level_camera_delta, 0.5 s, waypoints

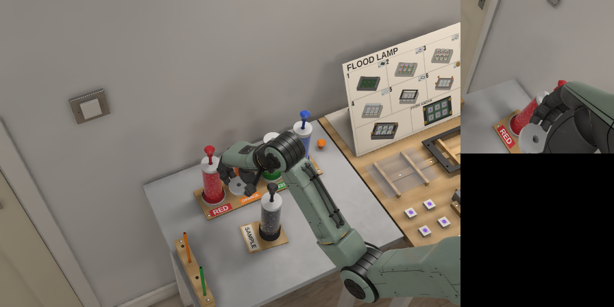R -6 1159 801, -1 100 0, -71 -1 70, 44, tips 19 23 149, 31 86 150, 8 87 149, -13 50 69. Camera 1339, -2 79 61, 100 2 0

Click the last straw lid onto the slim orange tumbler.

R515475590500500500485t504536490i498482495m499484495r500502499
